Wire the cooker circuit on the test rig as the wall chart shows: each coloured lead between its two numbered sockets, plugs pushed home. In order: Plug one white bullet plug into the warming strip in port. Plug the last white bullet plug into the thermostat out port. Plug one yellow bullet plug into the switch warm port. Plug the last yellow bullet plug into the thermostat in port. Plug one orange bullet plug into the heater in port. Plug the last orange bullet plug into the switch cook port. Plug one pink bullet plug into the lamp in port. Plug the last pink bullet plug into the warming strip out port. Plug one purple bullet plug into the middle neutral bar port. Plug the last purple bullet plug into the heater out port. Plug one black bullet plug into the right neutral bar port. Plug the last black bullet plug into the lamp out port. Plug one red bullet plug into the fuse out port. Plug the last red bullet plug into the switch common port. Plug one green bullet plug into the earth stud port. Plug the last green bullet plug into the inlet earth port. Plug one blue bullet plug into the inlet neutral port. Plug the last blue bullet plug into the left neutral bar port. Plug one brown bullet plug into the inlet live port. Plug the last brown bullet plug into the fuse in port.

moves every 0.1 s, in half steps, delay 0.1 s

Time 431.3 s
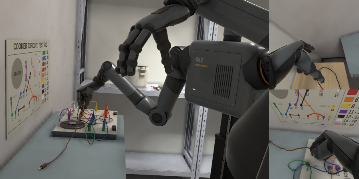C511 R450585575505581442402514512000t514538623i524556626m506545563r486543556e541585564 L510517395500600501584500554096t517513622i529394623m506393625r482393621e606512376

R594524563488494497500e592484561
R586538556e576492524
R561554539498500498500t508522492i498477489
R535562521t507516495i499483493
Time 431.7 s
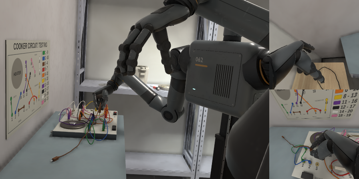C511 R469590588509574433401516504000t516536623i524556626m506545563r486543556e558583575 L510516395499600501584500554096t517513622i529394623m506393625r482393621e606512376

R513556509t506512497i499487495e530496506
R504540504t506514496e527492514
R502518502t505516495i499486494e513494509
Rt504515495i499487495
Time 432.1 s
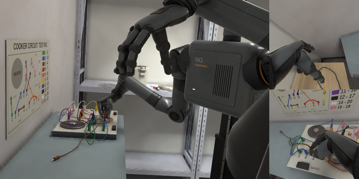C511 R474601591510574433402517504000t518535624i524556626m506545563r486543556e565582575 L510517395500600501584500554096t517513622i529394623m506393625r482393621e606512376

hold
hold
Rt503514496
hold
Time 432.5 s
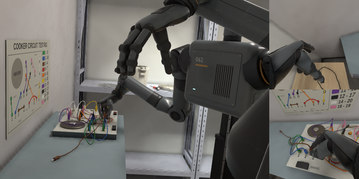C511 R474601591510574433402517504000t518535624i524556626m506545563r486543556e565582575 L510517395500600501584500554096t517513622i529394623m506393625r482393621e606512376

hold
hold
R500502502500500504500
R500506504499500508500
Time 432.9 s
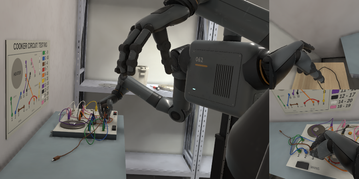C511 R474601591510574433402517504000t518535624i524556626m506545563r486543556e565582575 L510516395500600501584500554096t517513622i529394623m506393625r482393621e606512376

R500506506499500508500
R500504506499500508500
R500506504
R500510500
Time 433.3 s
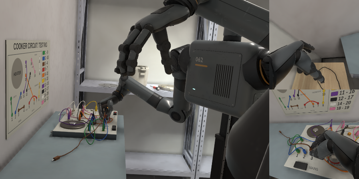C511 R473603592506574433401511504000t518535624i524556626m506545563r486543556e566583574 L510516395500600501584500554096t517513622i529394623m506393625r482393621e606512376

R500510498
R500510500
hold
Rt502514495i499487495
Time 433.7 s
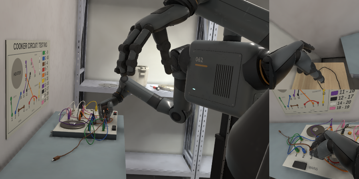C511 R473605592506574433401511504000t518535624i524556626m506545563r486543556e566583574 L510517395500600501584500554096t517513622i529394623m506393625r482393621e606512376

hold
hold
hold
hold
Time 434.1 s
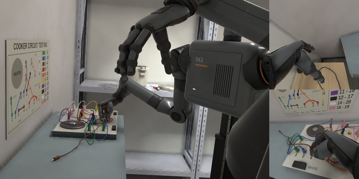C511 R473605592506574433401511504000t516536624i524556626m506545563r486543556e566583574 L510516395500600501584500554096t517513622i529394623m506393625r482393621e606512376

R500504498504500500500t504515495i499485494
R500506496508500499500
R500510496508500499500t504517494i499483493
R500514498t504520493i498481492
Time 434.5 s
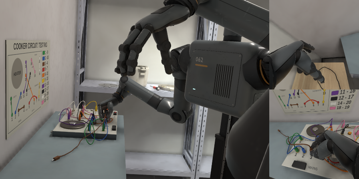C511 R473605592506576435401511504000t517536624i524556626m506545563r486543556e566583574 L510516395499600501584500554096t517513622i529394623m506393625r482393621e606512376

R500516498t504522492i498478490
R500516498t505525490i498475488
R502518498t506527488i498473486
R502522496t506530486i498471484
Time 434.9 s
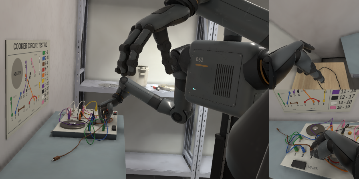C511 R473606591505577436401511504000t516536624i524556626m506545563r486543556e567583573 L510516395499600501584500554096t517513622i529394623m506393625r482393621e606512376

R500522496t506529487
R500522498
R500520498
R500522498t505528488i497470484
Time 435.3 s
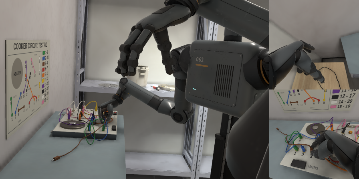C511 R473608591505577436401510504000t515538623i524556625m506545563r486543556e567583573 L510517395499600501584500554096t517513622i529394623m506393625r482393621e606512376

hold
hold
R502516498
R502510500
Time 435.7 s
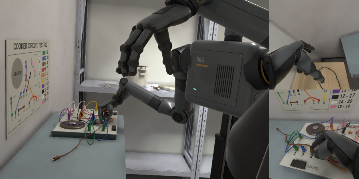C511 R473608591505577436401510504000t514537623i524555625m506545563r486543556e567583573 L511517394499600501584500554096t517513622i529394623m506393625r482393621e606512376

R502504500
R502500500
hold
R502502502500500500500
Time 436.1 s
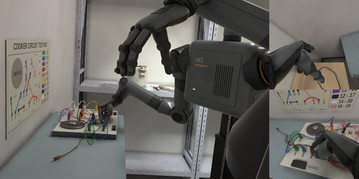C511 R473608591506577436401511504000t513538623i524555625m506545563r486543556e567583573 L510517395500600501584500554096t517513622i529394623m506393625r482393621e606512376

hold
hold
Rt506521492i498477489 L498500502
Rt502507498i499492497
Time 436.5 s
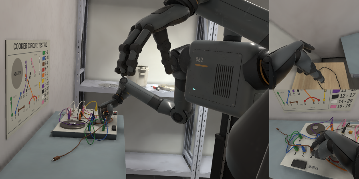C511 R473607591506577436401511505000t512538623i524555625m506545563r486543556e567583573 L510516395500600501584500554096t517513622i529394623m506393625r482393621e606512376

Rt500499500i500501500
Rt500499500i500501500
Rt500498500i500501500
Rt500498500i500501500
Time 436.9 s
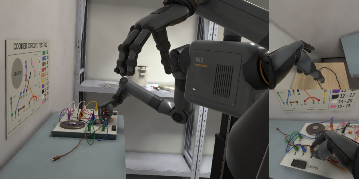C511 R474608591506577436401511504000t512536623i524558626m506545563r486543556e567583573 L510516395500600501584500554096t517513622i529394623m506393625r482393621e605512376

Rt501494500i501505499m500500502r500499502
R500500500t503495500i501506498m500499505r500498505 L502500500
Rt504496501m500500506r500497506
Ri500501500m500500506r500498507
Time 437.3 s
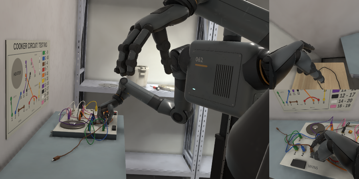C511 R474608591506577436401511505006t514531623i525563624m506544567r487542560e567583573 L510516395500600501584500554096t517513622i529394623m506393625r482393621e605512376

Rm500500506r500499505
Rt501500500m500499505
R498494500i500499500r500500502
R498474502
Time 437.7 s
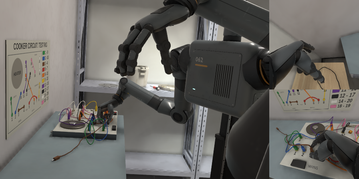C511 R474608591506577436401511505007t516530624i525563625m506544574r487540566e567583573 L510516395500600501584500554096t517513622i529394623m506393625r482393621e606512376

R498452500500498502500
R491438487506484506500
R484436473511468515500
R475448454513458521500
